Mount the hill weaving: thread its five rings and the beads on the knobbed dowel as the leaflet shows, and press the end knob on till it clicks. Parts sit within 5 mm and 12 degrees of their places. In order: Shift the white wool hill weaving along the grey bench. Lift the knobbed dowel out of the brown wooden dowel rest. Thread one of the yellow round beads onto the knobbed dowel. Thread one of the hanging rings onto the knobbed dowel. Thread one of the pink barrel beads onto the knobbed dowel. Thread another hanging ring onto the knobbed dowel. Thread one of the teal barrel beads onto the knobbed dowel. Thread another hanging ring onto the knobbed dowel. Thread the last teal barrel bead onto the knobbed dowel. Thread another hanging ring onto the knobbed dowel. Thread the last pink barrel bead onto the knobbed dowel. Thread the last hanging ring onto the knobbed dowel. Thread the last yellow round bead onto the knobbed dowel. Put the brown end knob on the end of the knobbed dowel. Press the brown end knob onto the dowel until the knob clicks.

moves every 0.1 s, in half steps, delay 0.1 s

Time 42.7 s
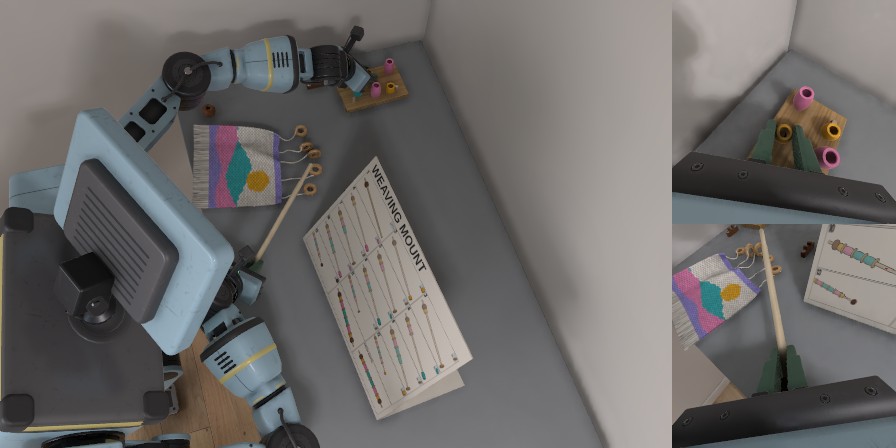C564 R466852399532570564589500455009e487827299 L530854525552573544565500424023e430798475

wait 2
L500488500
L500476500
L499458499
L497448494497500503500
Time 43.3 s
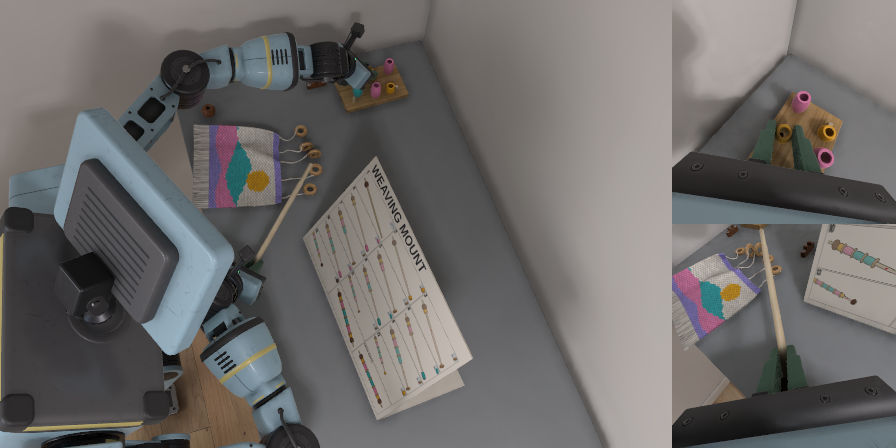C564 R466852399532570564589500455009e487827299 L530848525552573544565500424023e429796475

L492454482489500506500
L486470468479498511500
L478486453472498515500
L476496443468500517500
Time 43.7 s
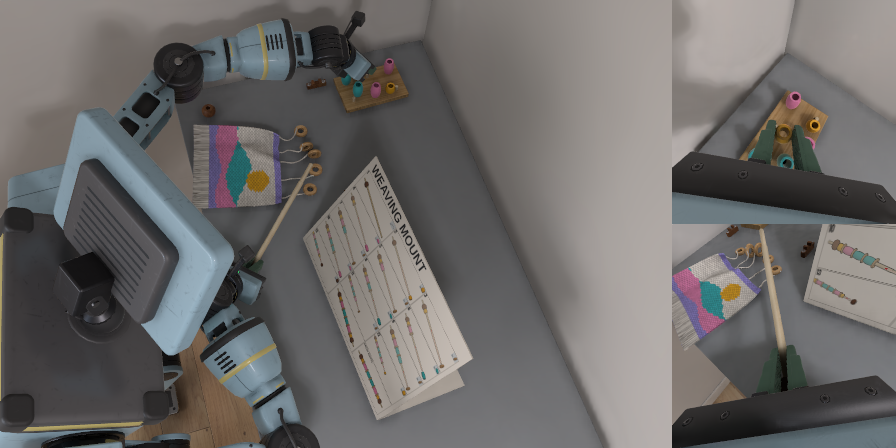C564 R466852399532570564589500455009e487827299 L528841520548580536565495425023e429793476

L473500440467500518500
L473500440465498517500e507486495
L473500440465498517500
L473498440467498518500
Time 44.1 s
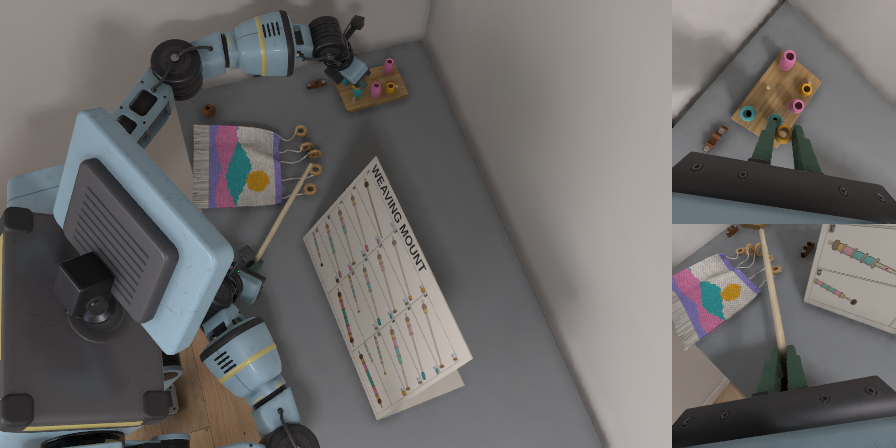C564 R466851399532570564589500455009e487827299 L521841505535593512567484428023e428789475

L473500440465498520500
L473500440465500520500
L473504440467500518500
L473508440465498517500
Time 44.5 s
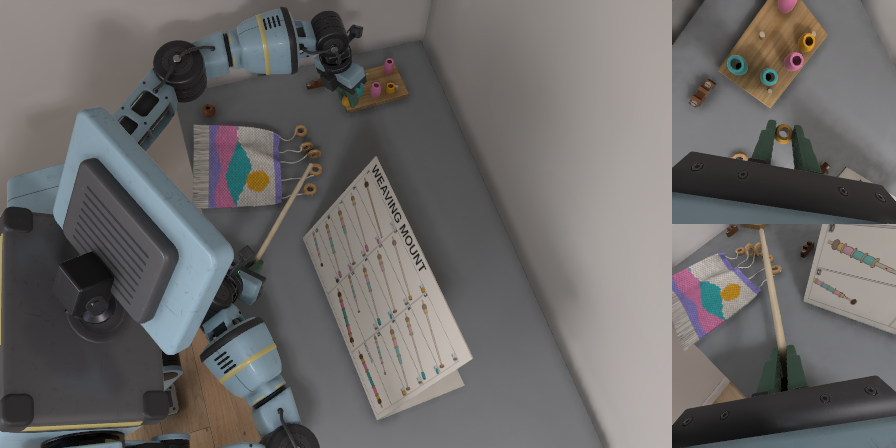C564 R466852399532570564589500455009e487827299 L515841492521597487570476433023e430790474

L473512440465498517500
L473516440465498520500
L473516437465498520500
L473514440467500518500
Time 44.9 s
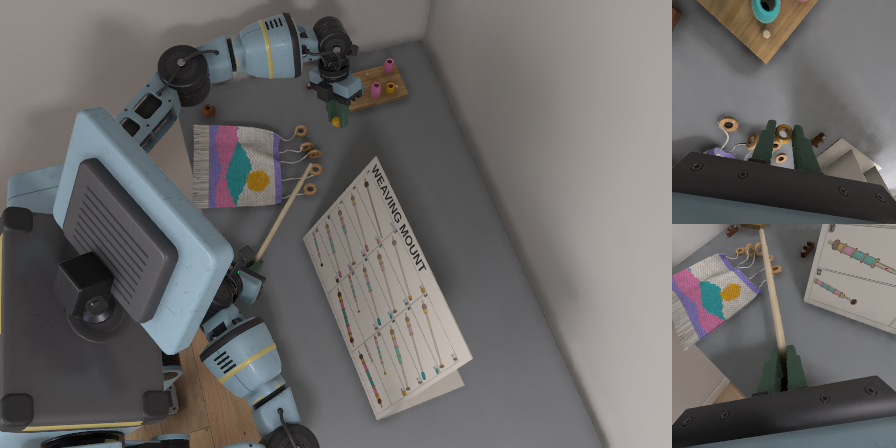C564 R466852399532570564589500455009e487827299 L510843480509593465575471440023e432792474

L472514442465500517500
L473514440465498517500
L475512444468498517500
L477510449469500515500
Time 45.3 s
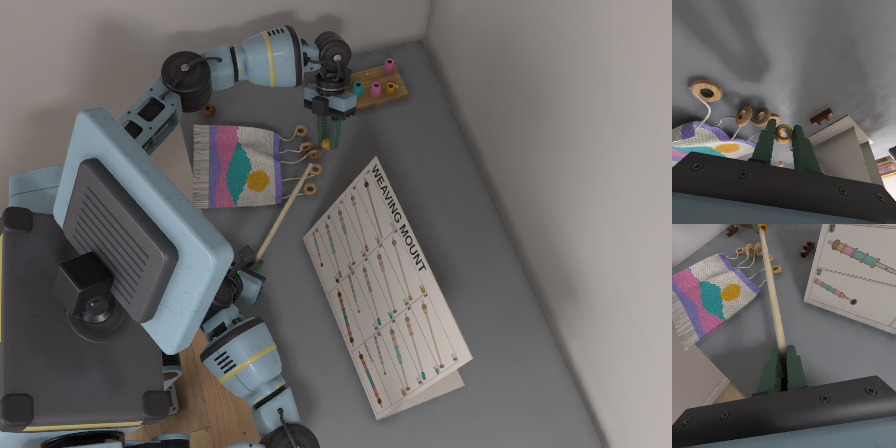C564 R466852399532570564589500455009e487827299 L503847465496580440580467450023e432799474

L483508460475500512500
L489504474485500508500
L495502487493500505500
hold
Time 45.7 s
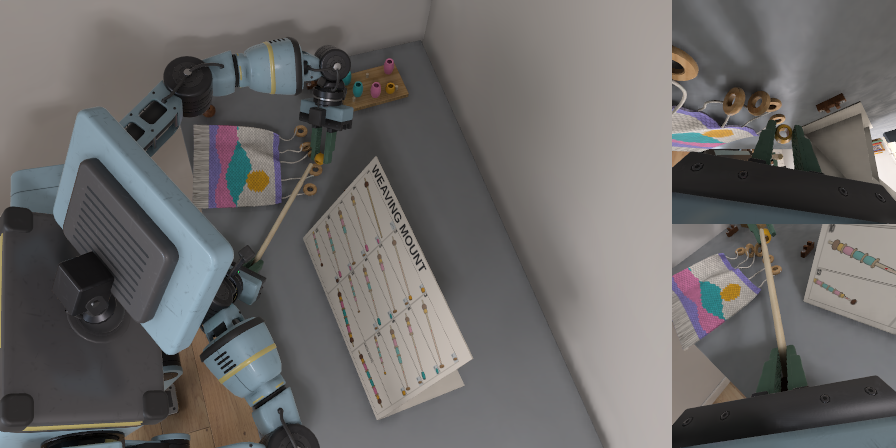C564 R466852399532570564589500455009e487827299 L500848459491571431582466454023e432802474

L500500500
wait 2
L497494497
L494486495501498499500
L493476493
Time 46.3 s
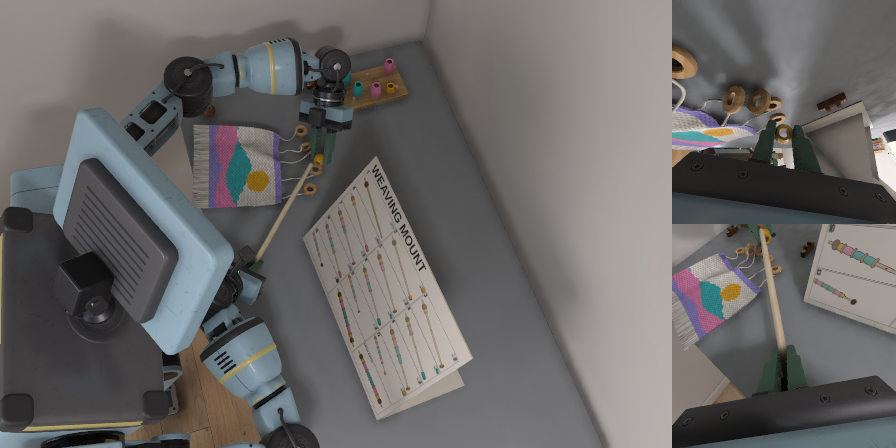C564 R466852399532570564589500455009e487827299 L500847459491571431582466454023e432801474

L490470491501500499500
L490476488e481480509
L489488485
L489496482
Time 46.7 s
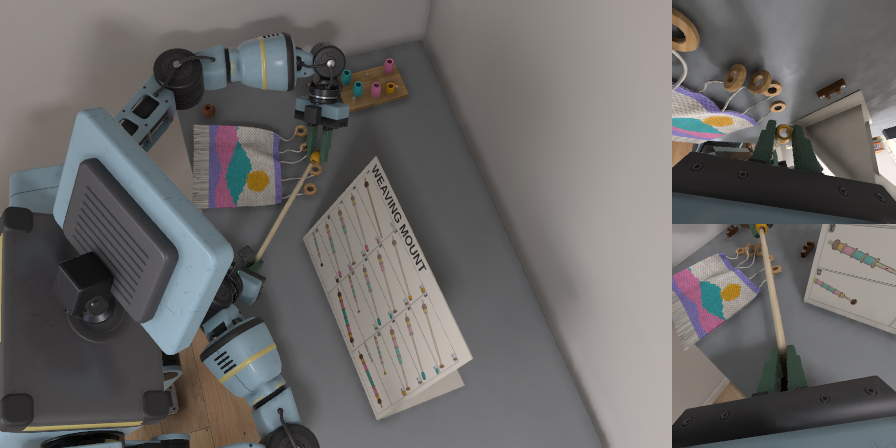C564 R466852399532570564589500455009e487827299 L497842456492572431582466454023e426797477

L488502478
L483504465
L478506456
L475506450
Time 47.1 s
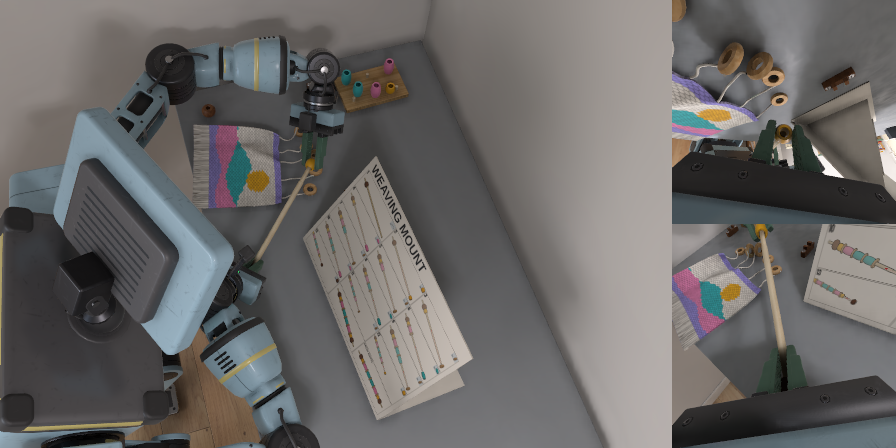C564 R466852399532570564589500455009e487827299 L494842450492572431582466454023e421798480

L475506450
L481504461
L488502475
L494502486
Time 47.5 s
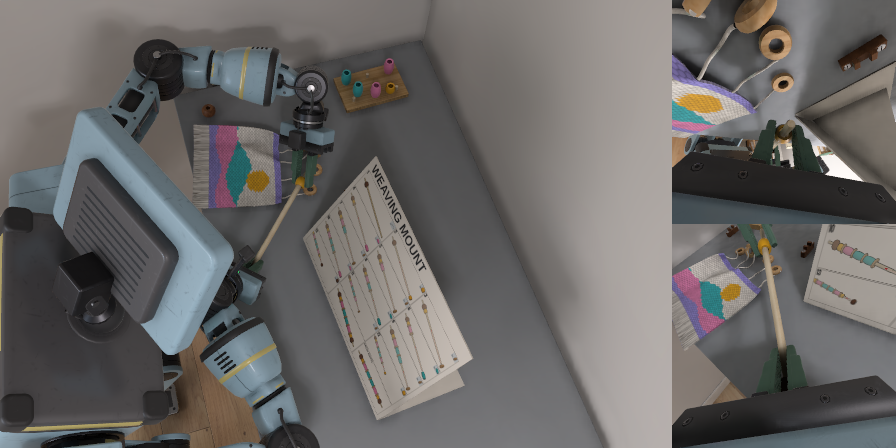C564 R466851399532570564589500455009e487827299 L489843440492572432582466454023e417798482

hold
hold
hold
L500500500500500500517
hold
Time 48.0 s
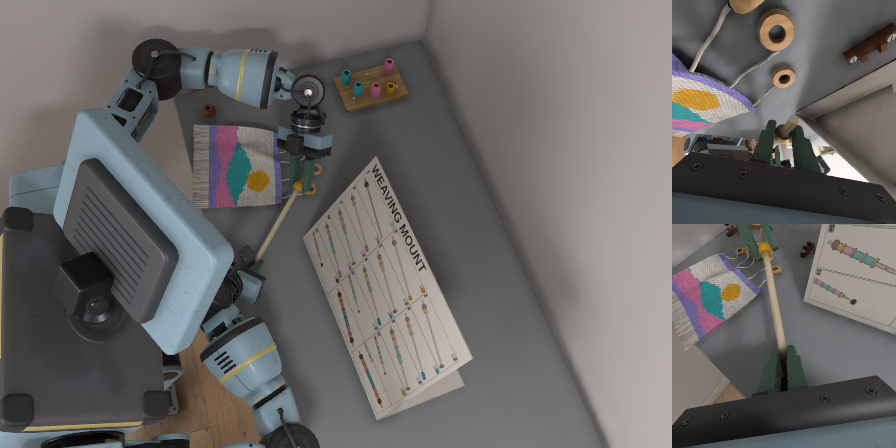C564 R466852399532570564589500455009e487827299 L489844439492572431582466454023e417798482

hold
hold
L500496506
L500488511
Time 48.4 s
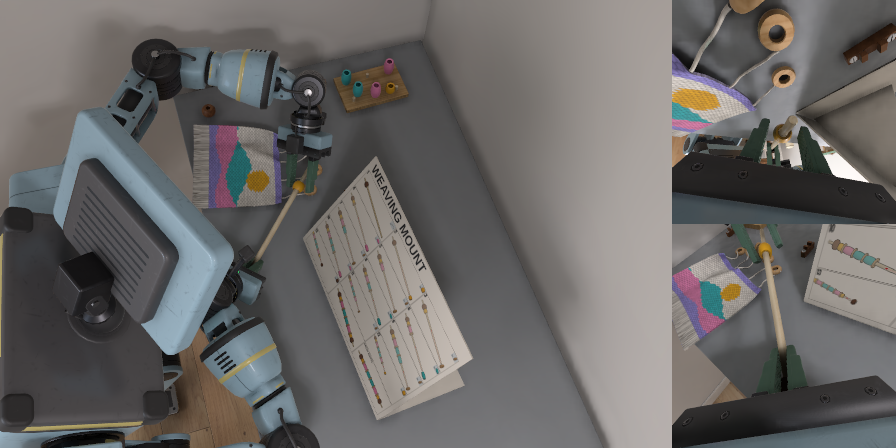C564 R466852399532570564589500455009e487827299 L489844439492572431582466454040e417798482

L502480518504500498500
L505474527510500495500
R497500497 L507472528517500491500
R494502492500496500500 L507478522523502486500
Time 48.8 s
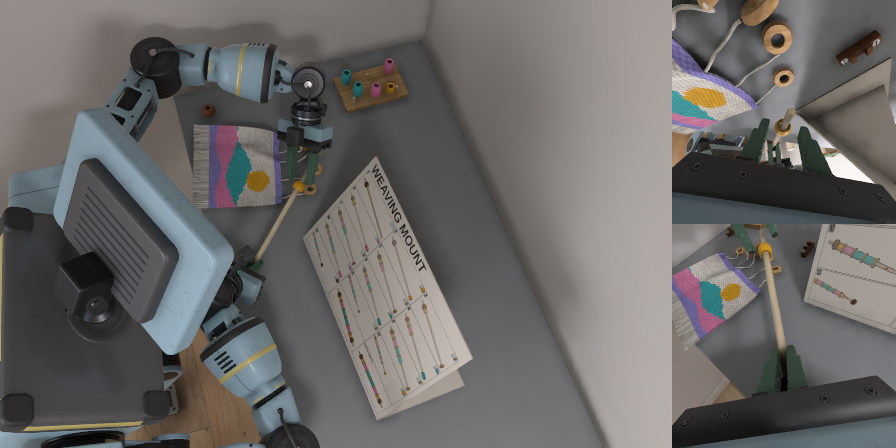C564 R466852399532570564589500455009e487827299 L489840443493575434581466453040e416796482

R487504482500490500500 L505486515529504483500
R479506470500484500500 L506488514533502482500
R470510459500480500500 L506488514535502483500
R465512452499476501500e509498446 L508486515533502482500
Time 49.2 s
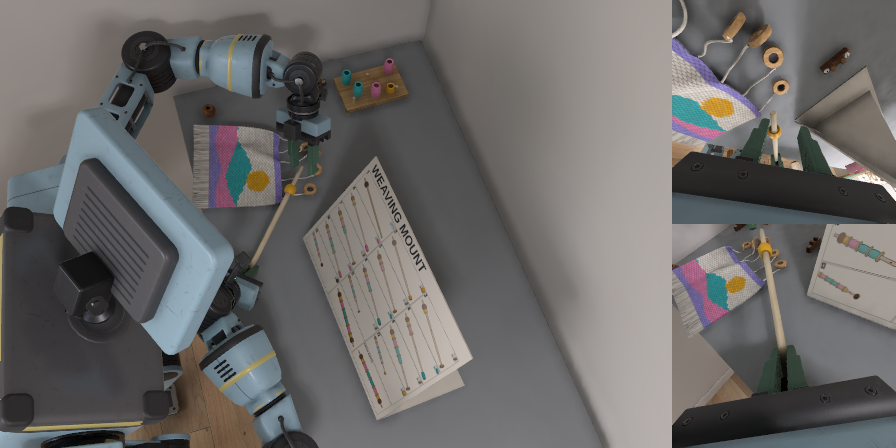C564 R462853394527570566593500463009e488828291 L491836448504589454576468443040e412792483

R465512452499474501500e508494444 L508486515533504482500
R468510455500476500500 L505486515532504483500
R476508464499482501500 L506492511532502483500
R485506478497488500500 L506502505533502482500
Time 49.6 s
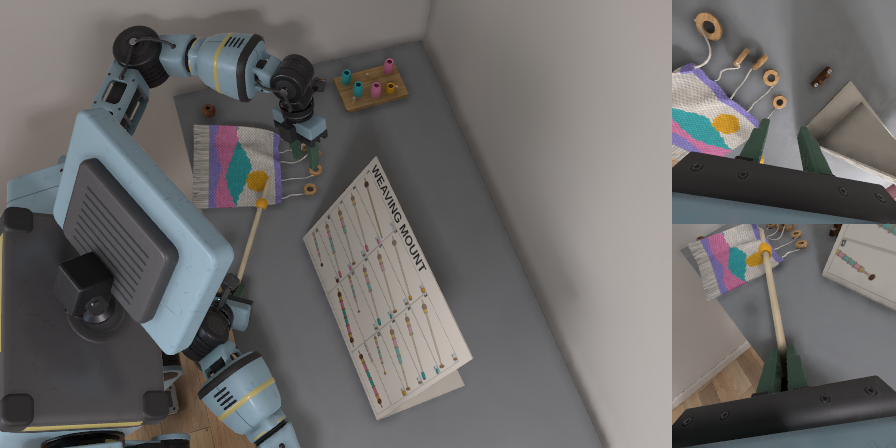C564 R456855385515570570598500479009e489827282 L492833451514596475571472435040e410790483

R491504489 L504514498533504482500e490494502
R496502496500498500500 L504524493533504482500e494492500
L502530489533502482500
L501532487532502483500
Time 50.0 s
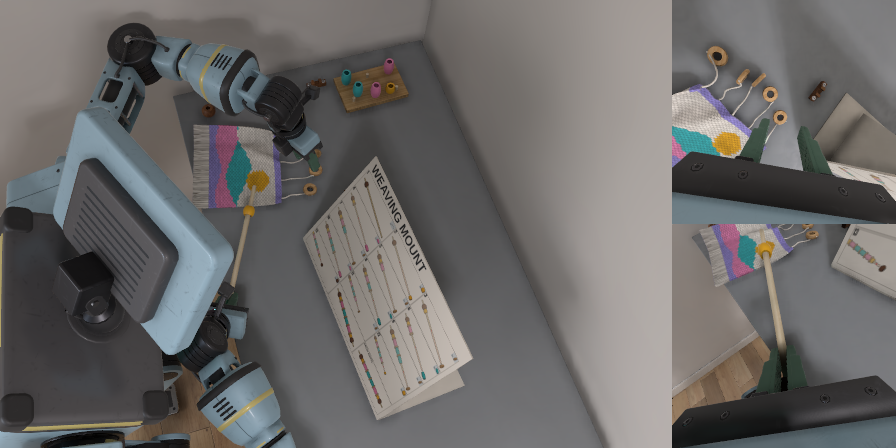C564 R453856382511571570599500485009e489827279 L493836451530596502566481427040e408789484

L501532487535504483500
L502532486535504483500
L504528487532502483500
L502528489532502483500
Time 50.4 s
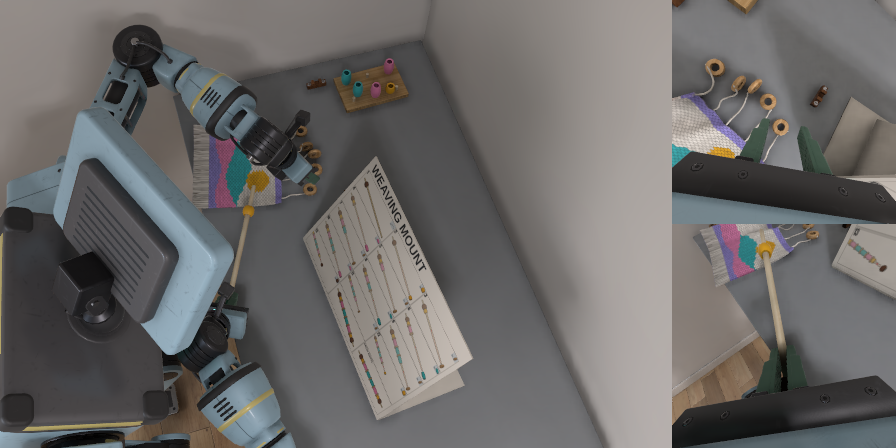C564 R453856382511571570599500485009e489827279 L494843448542587525562492422040e412790483

L502522489526502486500
L501514490518502489500
L501508496511502494500
hold
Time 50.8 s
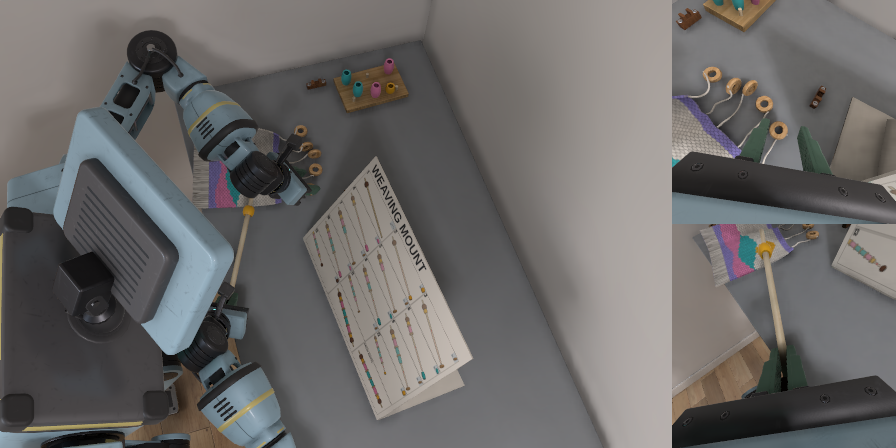C564 R453856382511571570599500485009e489827279 L494848445551577539561500421040e417792481

hold
hold
L500506503500500500496
L500514506
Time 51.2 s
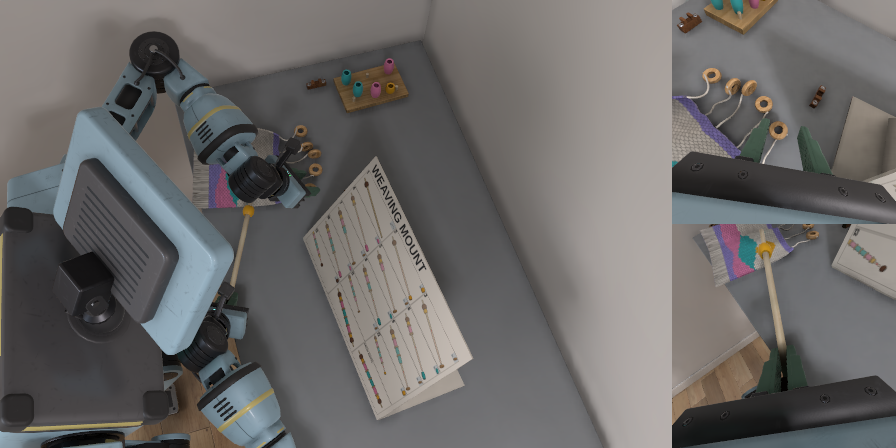C564 R453856382511571570599500485009e489827279 L494848446551576539561500421037e417792481

L502526510
L503532511
L505532507
L506528505e506502500
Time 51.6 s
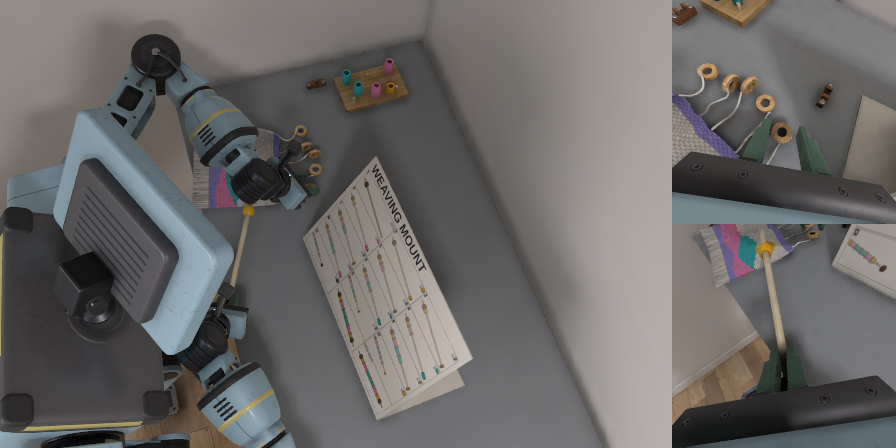C564 R453856382511571570599500485009e489827279 L495855448551577539561500421036e417795481

L504518504
L503508503
hold
L500502500
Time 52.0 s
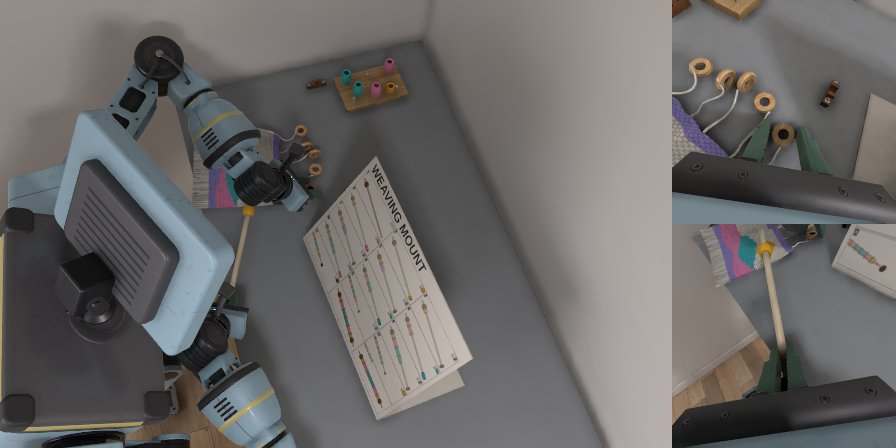C564 R453856382511571570599500485009e489828279 L496857448551577539561500421036e418795481

hold
hold
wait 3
L500500500500500500464
hold
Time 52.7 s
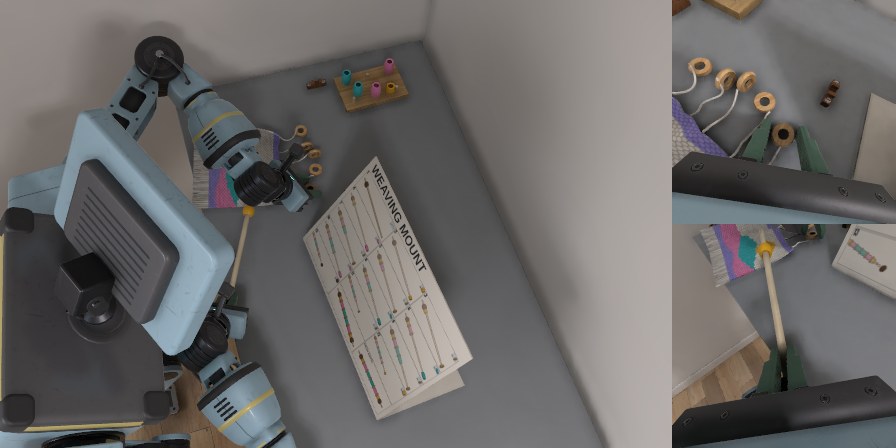C564 R453856382511571570599500485009e489828279 L496857448551577539561500421032e418795481

hold
hold
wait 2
L500490500
L500480500496498502500
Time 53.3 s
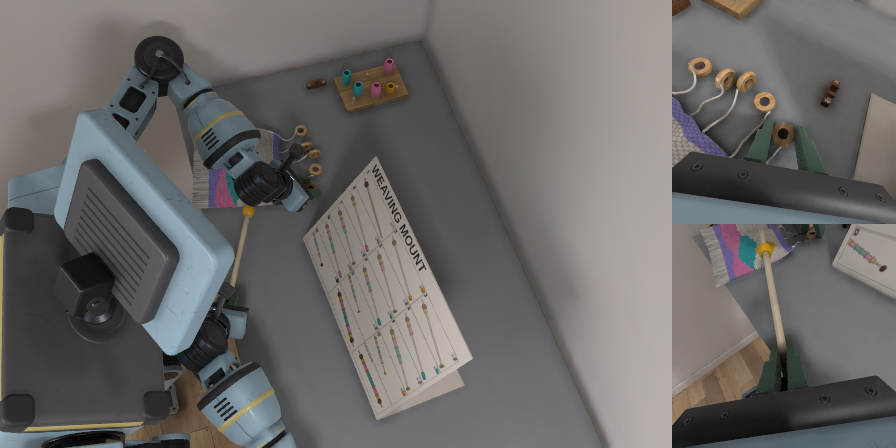C564 R453856382511571570599500485009e489828279 L496857448551577539561500421030e417795481

L499474501489494506500
L496478504483492509500
L494488503477488514500
L493498505472486515500
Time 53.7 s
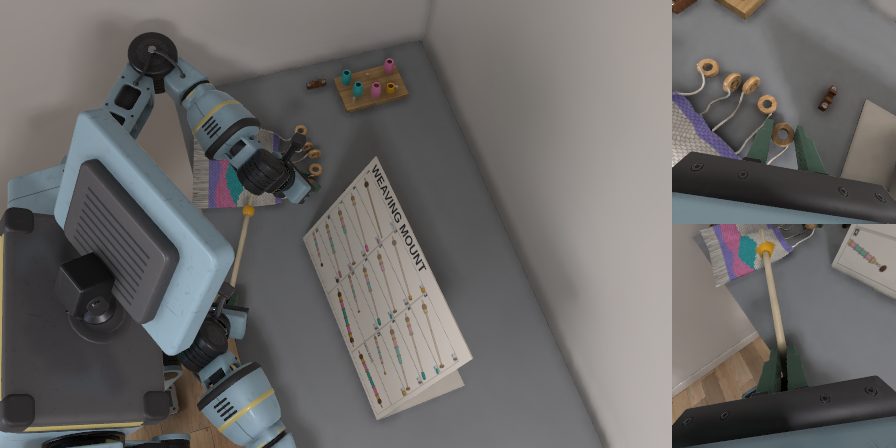C564 R453856382511571570599500485009e489828279 L495852449545583534565496424030e415793482

L493502505471486517500
L492504503470486518500
R504500501 L493502502470486518500
R510498501 L494502503470486518500
